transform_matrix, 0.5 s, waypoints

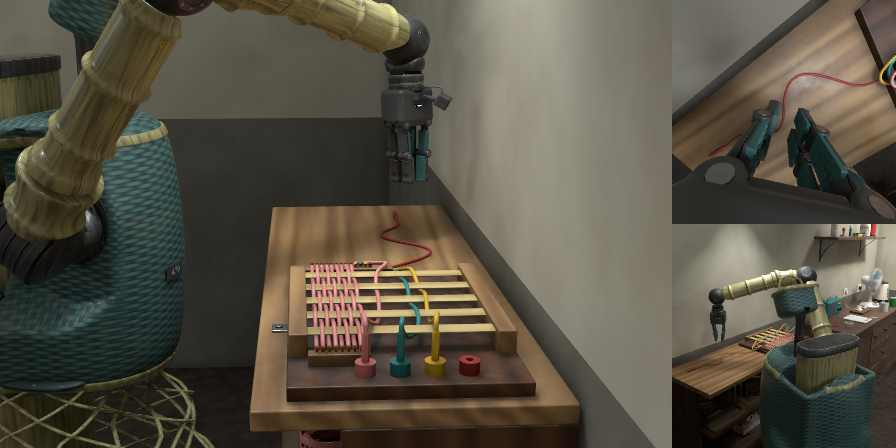R 617 118 135, 7 -5 -100, -54 -84 0, 22. Base. Camera 925 -1334 432, -28 92 -26, 96 29 0
matrix: 0.841 -0.537 0.069 0.617 -0.534 -0.844 -0.048 0.118 0.084 0.004 -0.996 0.135; gripper: 0.022
base: 0.000 0.000 0.000

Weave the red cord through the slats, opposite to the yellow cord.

matrix: 0.377 -0.926 0.031 0.561 -0.923 -0.378 -0.074 0.254 0.080 -0.001 -0.997 0.091
